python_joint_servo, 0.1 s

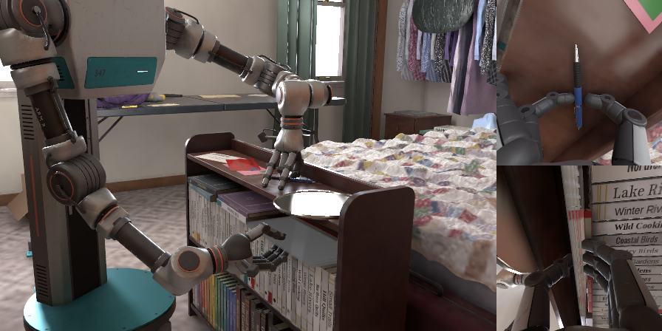R joints 9 -8 -2 47 -68 58 -135, 577 -2 206, 57 82 7, 4 5 -100, 8, tips 0 -15 144, 23 12 146, 0 12 146, -23 12 146. L joints 56 41 -71 95 -115 88 137, 511 208 300, 0 0 -100, 4 100 0, 14, tips 0 17 129, 23 -102 129, 0 -14 130, -23 -102 129. Torso joints 522. Base. Camera 1023 -1002 630, -46 86 -21, 88 47 0
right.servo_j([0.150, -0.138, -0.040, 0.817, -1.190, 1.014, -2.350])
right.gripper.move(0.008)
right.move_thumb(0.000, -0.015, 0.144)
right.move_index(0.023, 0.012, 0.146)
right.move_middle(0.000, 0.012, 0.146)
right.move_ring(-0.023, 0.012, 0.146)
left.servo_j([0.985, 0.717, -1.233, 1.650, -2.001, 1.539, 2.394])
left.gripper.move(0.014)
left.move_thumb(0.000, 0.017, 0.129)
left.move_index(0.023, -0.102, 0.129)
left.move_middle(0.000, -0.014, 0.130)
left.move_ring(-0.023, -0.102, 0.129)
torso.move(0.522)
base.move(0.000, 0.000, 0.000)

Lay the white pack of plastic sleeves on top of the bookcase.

right.servo_j([0.151, -0.139, -0.039, 0.816, -1.188, 1.015, -2.352])
right.gripper.move(0.000)
right.move_thumb(0.000, -0.001, 0.138)
right.move_index(0.023, 0.004, 0.144)
right.move_middle(0.000, 0.004, 0.144)
right.move_ring(-0.023, 0.004, 0.144)
left.servo_j([0.985, 0.717, -1.233, 1.649, -2.001, 1.538, 2.394])
left.gripper.move(0.006)
left.move_thumb(0.000, 0.015, 0.129)
left.move_index(0.023, -0.103, 0.128)
left.move_middle(0.000, -0.009, 0.130)
left.move_ring(-0.023, -0.103, 0.129)
